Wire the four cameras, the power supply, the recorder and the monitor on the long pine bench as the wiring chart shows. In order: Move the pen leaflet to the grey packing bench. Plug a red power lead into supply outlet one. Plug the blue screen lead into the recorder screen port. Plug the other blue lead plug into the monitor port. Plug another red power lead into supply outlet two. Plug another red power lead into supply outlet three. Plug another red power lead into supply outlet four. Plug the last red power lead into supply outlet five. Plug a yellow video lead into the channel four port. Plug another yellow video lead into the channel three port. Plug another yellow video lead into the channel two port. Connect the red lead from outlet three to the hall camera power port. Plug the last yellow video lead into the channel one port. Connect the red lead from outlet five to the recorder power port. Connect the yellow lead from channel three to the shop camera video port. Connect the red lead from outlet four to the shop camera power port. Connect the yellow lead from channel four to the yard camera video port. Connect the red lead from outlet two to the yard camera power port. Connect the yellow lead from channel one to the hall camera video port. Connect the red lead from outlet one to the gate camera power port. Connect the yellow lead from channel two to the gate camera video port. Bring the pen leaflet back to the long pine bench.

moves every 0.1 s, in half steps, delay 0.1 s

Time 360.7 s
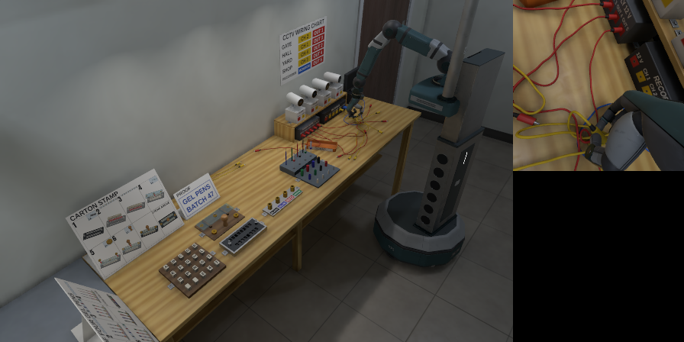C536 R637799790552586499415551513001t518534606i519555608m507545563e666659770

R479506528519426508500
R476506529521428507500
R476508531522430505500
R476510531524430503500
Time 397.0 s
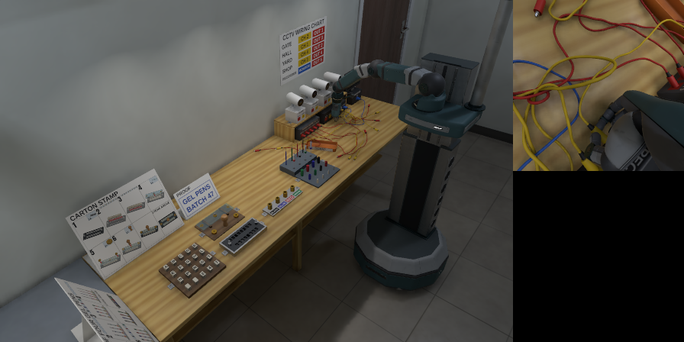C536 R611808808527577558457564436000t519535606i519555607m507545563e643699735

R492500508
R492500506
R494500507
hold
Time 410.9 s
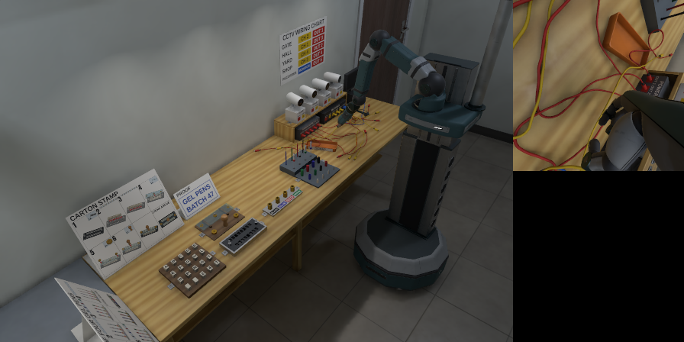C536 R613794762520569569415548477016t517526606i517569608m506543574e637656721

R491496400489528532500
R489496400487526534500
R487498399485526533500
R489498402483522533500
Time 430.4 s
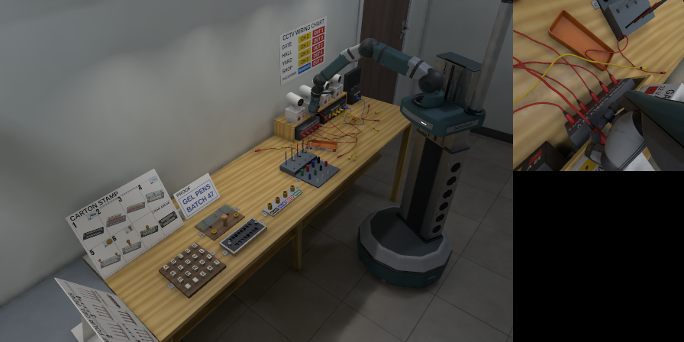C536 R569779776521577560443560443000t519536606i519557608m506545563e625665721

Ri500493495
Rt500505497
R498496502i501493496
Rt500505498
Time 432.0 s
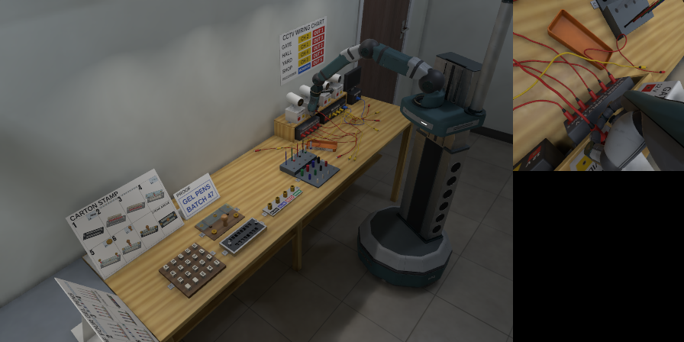C536 R568779777521577560444560443000t520537606i520558608m506545563e625667721

hold
hold
R490492512
R488492514
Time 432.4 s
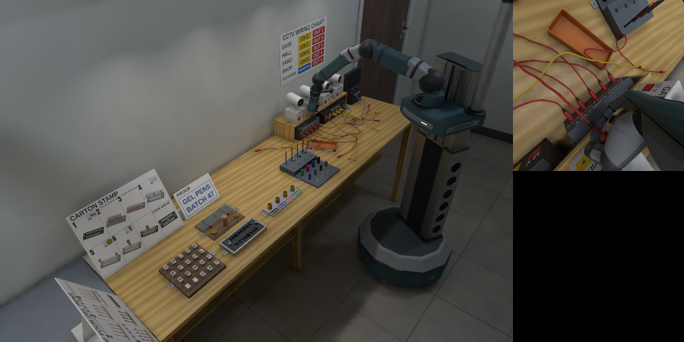C536 R568779777521577560444560443000t520537606i520558608m506545563e625667721

R490494512
R491494510
R489496510
R490496512
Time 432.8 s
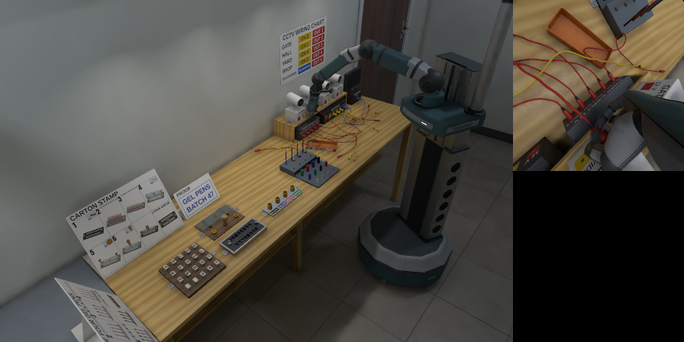C536 R567779778521577560444560443000t520537606i520558609m506545562e625667722

hold
R488494512t499515491i502483489
hold
hold
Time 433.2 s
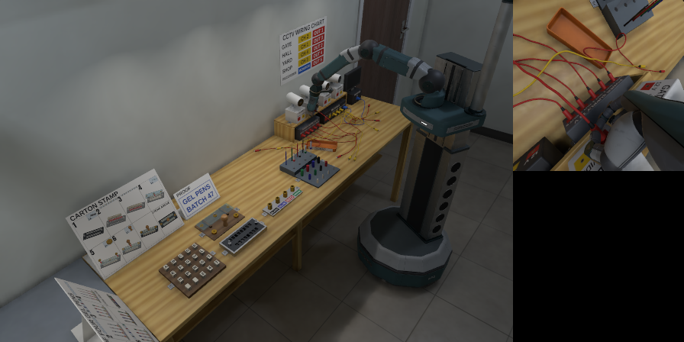C536 R567779778521577560444560443000t520537606i519558609m506545562e625668722

hold
R495496509
R501498504
R502498502
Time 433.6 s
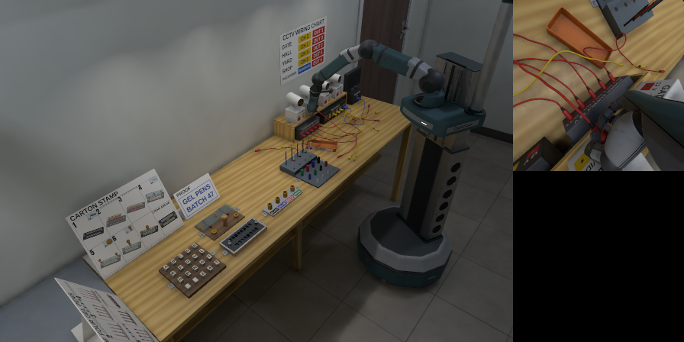C536 R567779778521577560444560443000t520537606i519558609m506545562e625667721

R504498499
hold
R502498500
hold
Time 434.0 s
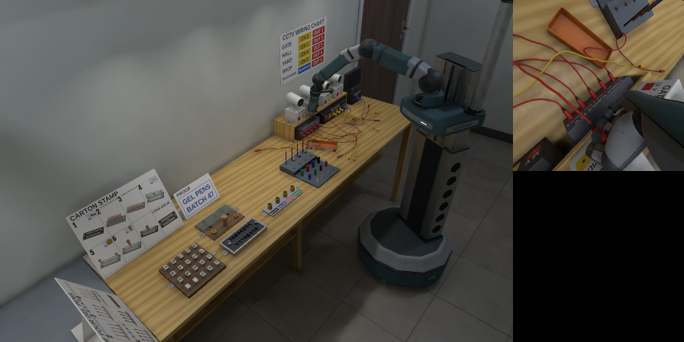C536 R567779778521577560443560443000t518537606i519558609m506545562e625666721

hold
Rt501508496i502490495
Rt501500500i500499500
Rt500498500i499502500
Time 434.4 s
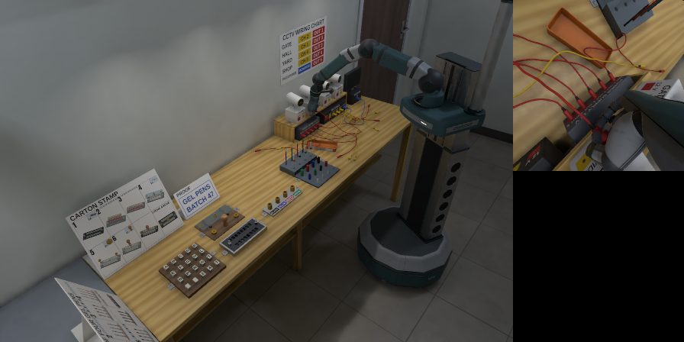C536 R568779778521577560443560443000t518537606i519558609m506545562e625666721

Rt500495502i499504500
Rt499489500i499511499m500499503
Rt499490500i499511498m500499507
Rt499494499i499507498m500498507
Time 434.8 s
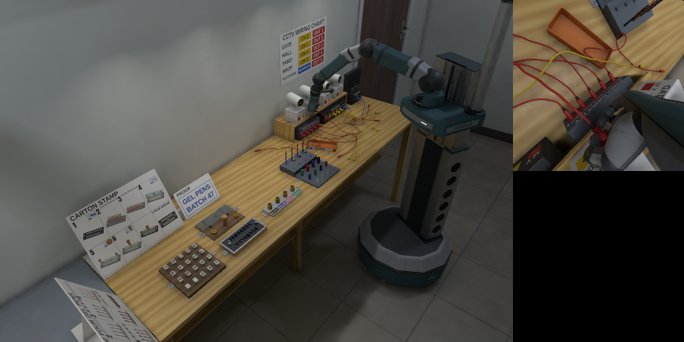C536 R568779778521577560443560443010t518530607i518566609m506544564e625666721

Rt499498500i499501499m500499507
Ri500498500m500500505
Rm500501504
R501494492
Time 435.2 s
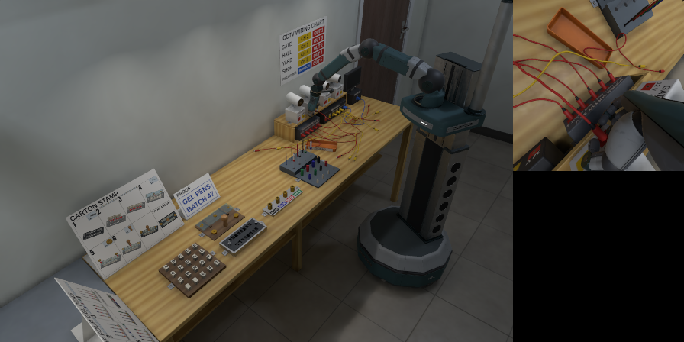C536 R568779778521577560443560443015t517526606i517569607m506543572e625666721

R503480479500498500500
R514468461498500500500
R533458442496506501500
R540466437492522499500
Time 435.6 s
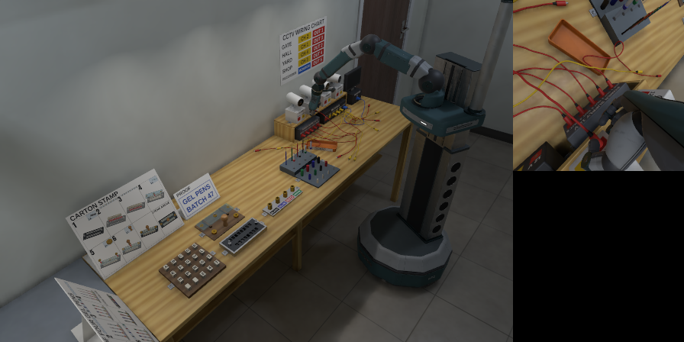C536 R570774772521577560443559443015t517526606i517568607m506544574e626660719

R535486443486546498500
R529504455481562495500
R524508460483566495500
R524510460485568494500
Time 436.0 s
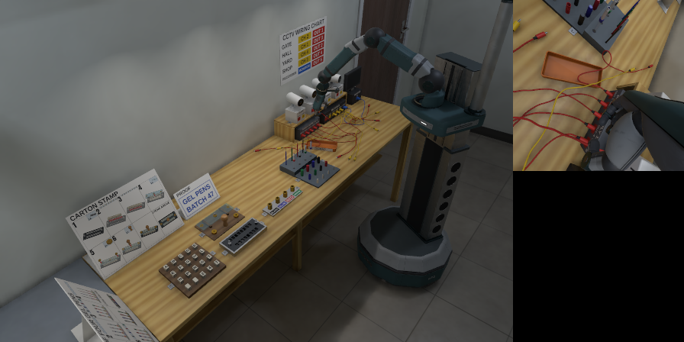C536 R578771760540582541427555461015t517526606i517568607m506544574e629651715

R526510459485568492500
R524512460487568492500
R522512462488570492500
R524510462490570489500
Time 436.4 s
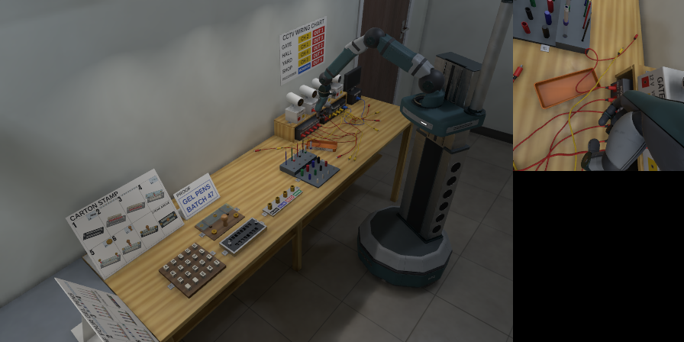C536 R585774748558582502418558501015t517526606i517568607m506544574e628651715

R524512462492568489500
R522512462494568489500
R524512460494570487500
R524512460496570487500
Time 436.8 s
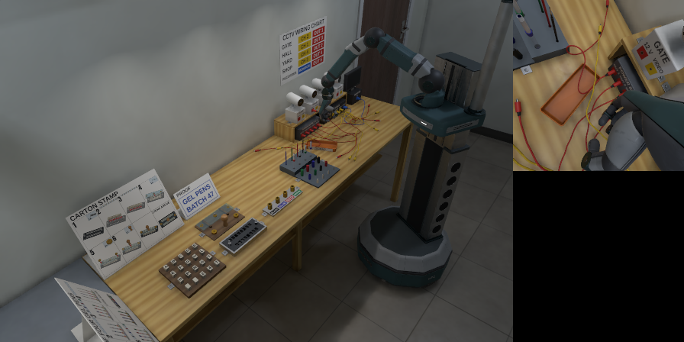C536 R590776738556576467434565537015t517526606i517568607m506544574e628651714

R524512462497568484500
R524512462499568484500
R524512460501568484500
R523512458501566482500
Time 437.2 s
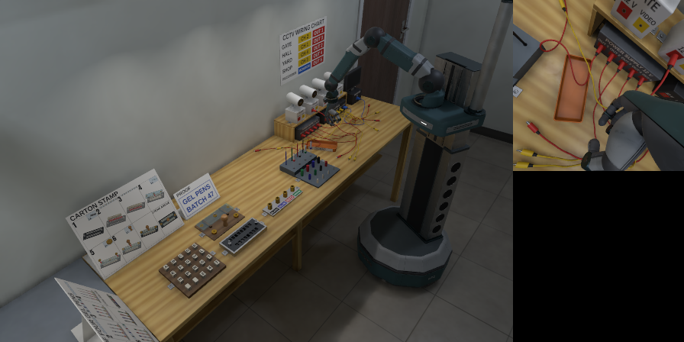C536 R595779729540570441469571563015t517526606i517568607m506544574e628650714

R523512458503566479500
R523512458505566479500
R523512458509566478500
R523512456510566476500
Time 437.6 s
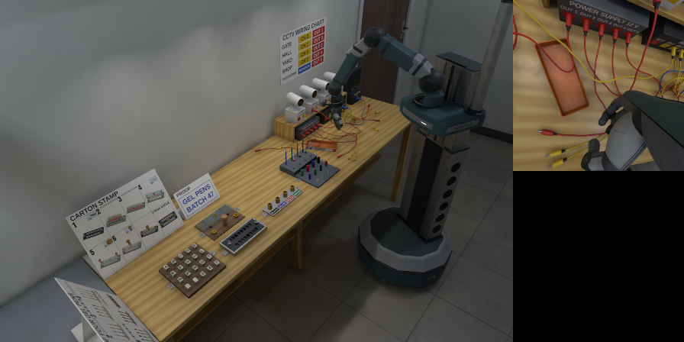C536 R599782719518568429514570570015t517526606i517568607m506544574e627649711

R523512454512564474500
R523512454514562473500
R523512454516560473500
R523514454518560473500
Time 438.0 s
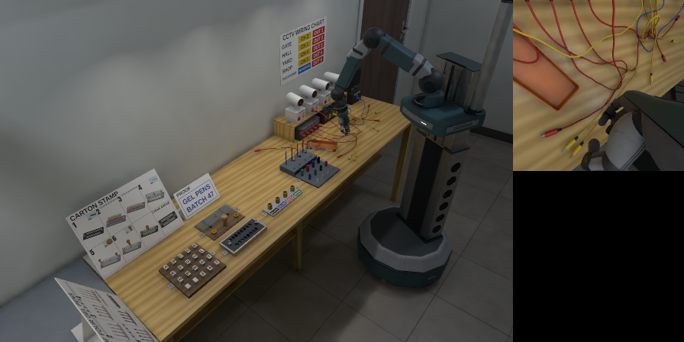C536 R603784710500572431553558561015t517526606i517568607m506544574e626649708

R522514452521558470500
R522514452523556470500
R522514452528556471500
R523514454532554470500
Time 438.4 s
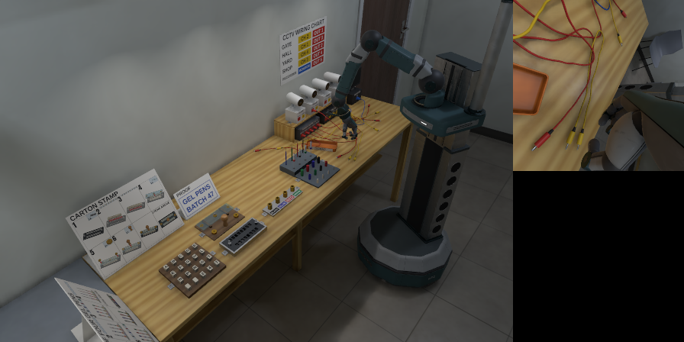C536 R608788701490584447586534538015t517526606i517568607m506544574e622650702

R522514452534550470500
R521514456534546472500
R518512461532540474500
R515510471527530481500
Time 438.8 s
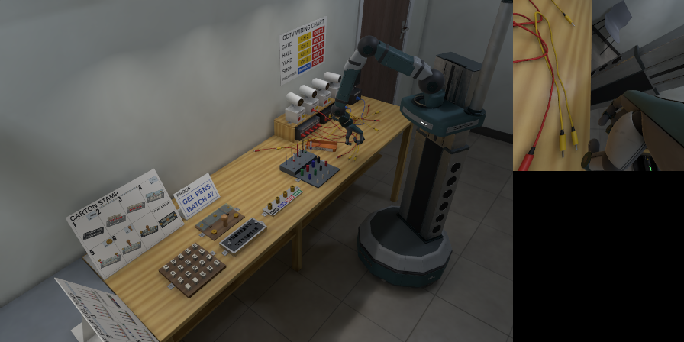C536 R613791691494596474599508509015t517526606i517568607m506544574e616653692

R509508482518520489500
R505504491509510494500
R502502498504504497500
hold
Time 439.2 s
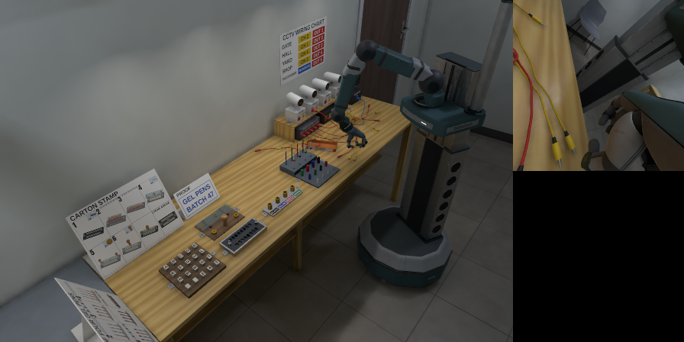C536 R615793688499599487600500497015t517526606i517568607m506544574e613656686

hold
hold
R499514494500496500500t500501500i500499500
R496532488500494500500t500504499i500496499m500500498
R493558483500492500500t500501500i500499500m499500500
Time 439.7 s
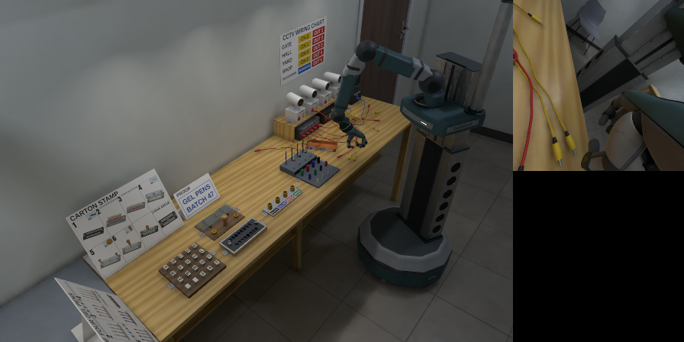C536 R615794688500599487600500498015t517526606i517568607m506544574e613657686

R493576481500492500500m500500501
R495570485500494500500
R497550494
R500528500
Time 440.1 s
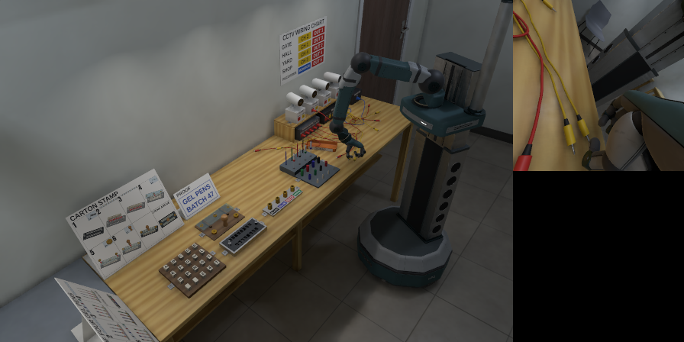C536 R613808684501599487600499503013t517527606i517567607m506544574e607670683

R502514502
R504508510500504500500
R508504521500508500500
R511500527500510500500
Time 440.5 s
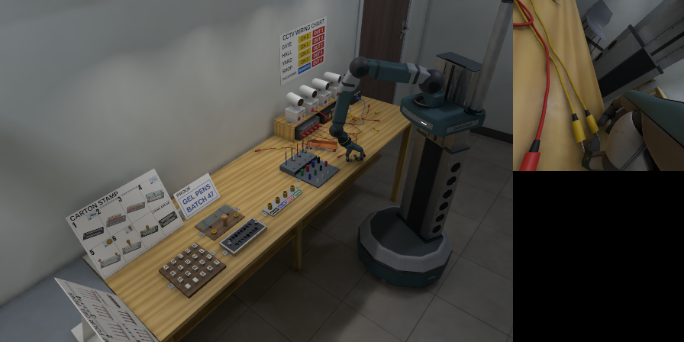C536 R614813684501599487600499502014t517527606i517567607m506544574e607675684

R510498525500510500500
R506500513
R502502502
hold
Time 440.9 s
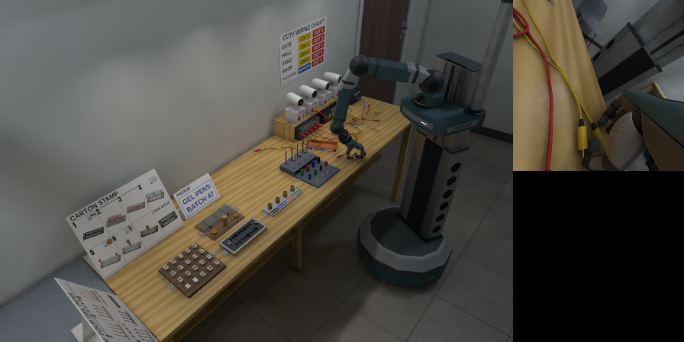C536 R615813689500599487600500495014t517527606i517567607m506544574e608674689

R500502500
hold
hold
Ri500501500
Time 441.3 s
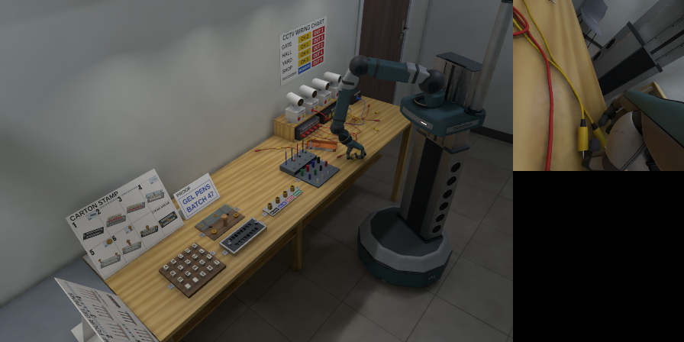C536 R616813689500599487600499495014t517527606i517567607m506544574e608675689

hold
Rt501499500
Rt501505500i500496501
hold
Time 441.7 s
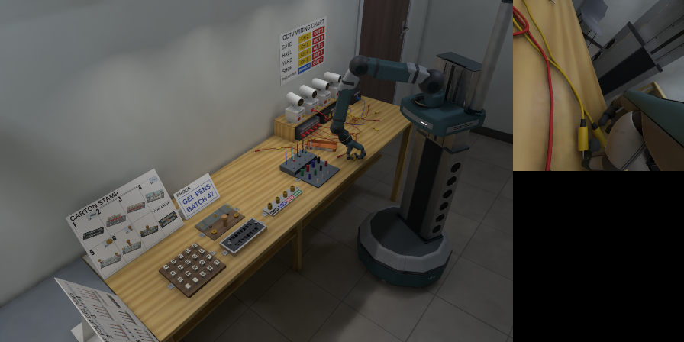C536 R615813689500599487600499495013t517527606i517567607m506544574e608675689

Ri500496500
R498500500i501495500
Ri501495500
Rt500501500i501495500
